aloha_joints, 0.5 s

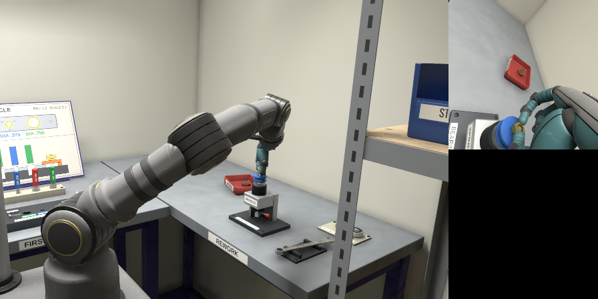R joints 48 51 81 79 -35 57 -26, 567 77 143, 0 -1 -100, 65 76 -1, 2, tips 14 28 90, 19 48 90, 5 36 57. Torso joints 527. Base. Camera -156 -685 466, 60 77 -24, 80 -60 4
[0.841, 0.892, 1.421, 1.379, -0.617, 0.993, -0.458, 0.03, 0.014, 0.028, 0.090, 0.019, 0.048, 0.090, 0.005, 0.036, 0.057, 0.527, 0.000, 0.000, 0.000]

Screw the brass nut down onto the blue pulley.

[0.423, 0.406, 0.851, 1.569, -0.895, 0.946, 1.115, 0.00, 0.017, 0.037, 0.085, 0.017, 0.044, 0.087, 0.005, 0.037, 0.054, 0.526, 0.000, 0.000, 0.000]
